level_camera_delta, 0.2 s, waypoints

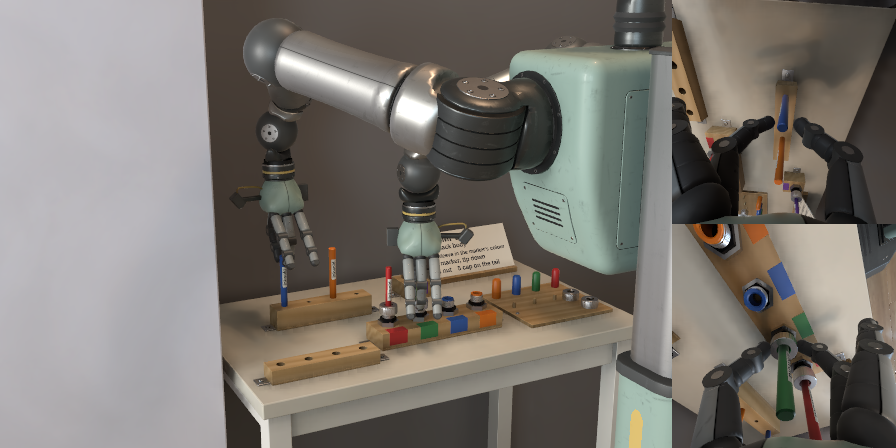R 141 575 1564, 1 100 -3, 1 -3 -100, 27, tips 0 -23 145, 23 87 141, 0 21 147, -23 89 140. L -108 510 1618, 2 100 -5, -40 5 91, 21, tips 0 21 145, 23 -102 129, 0 -18 146, -23 -102 129. Base. Camera 647, 0 27 96, 100 2 0

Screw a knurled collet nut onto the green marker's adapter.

R500497500500499500505t500497500i500500500m500503500r500501500 L500500500500499500488t500494500i500501500m500506500r500499500 B501500499
